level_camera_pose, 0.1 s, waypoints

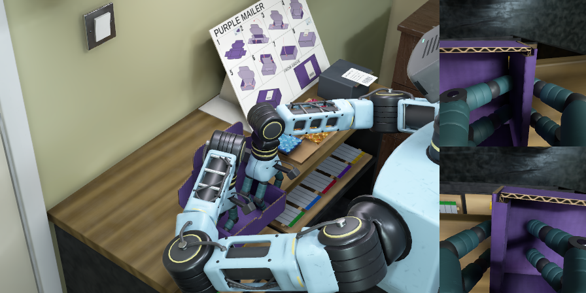R 106 1062 1195, 0 100 0, -57 0 -82, 31, tips 18 -24 131, 19 23 131, -19 23 131, -19 -26 131. L -8 1055 1064, -13 98 -15, -64 -20 -74, 3, tips 18 13 127, 19 -6 125, -19 -6 125, -19 13 128. Base. Camera 1879, 0 61 80, 100 -1 0
R527765549500600500443500418031t500500500i500500500m500500500r500500500 L498764516487598485436480426003t500500500i500500500m500500500r500500500 B500500500

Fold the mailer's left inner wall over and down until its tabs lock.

R527767549501600501443502418033t500501500i500502501m500505501r500504500 L498763516496600495435494424000t500481491i500520488m500521487r500468479
